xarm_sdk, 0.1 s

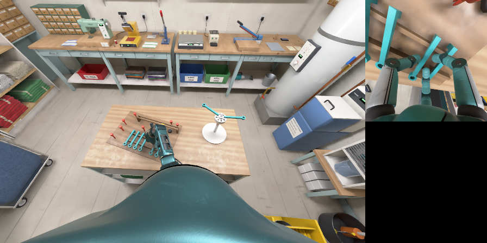R 478 224 849, 0 0 -100, -29 -96 0, 30, tips 0 -23 153, 20 12 152, -20 11 152. Base. Head 3 55. Camera 102 4 1682, 58 3 -82, 5 -100 0
arm.set_servo_cartesian([477.8, 223.9, 848.5, -179.9, 0.2, -16.6])
arm.set_gripper_position(170)
arm.move_thumb(0.0, -22.9, 152.9)
arm.move_index(20.5, 11.8, 152.3)
arm.move_middle(-19.8, 11.4, 152.4)
base.move(0.0, 0.0, 0.0)
head.move(2.9, 54.8)

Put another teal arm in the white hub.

arm.set_servo_cartesian([477.8, 224.0, 835.4, -179.7, 0.0, -16.6])
arm.move_index(21.0, 11.7, 152.4)
arm.move_middle(-19.8, 11.2, 152.4)
head.move(3.0, 54.8)
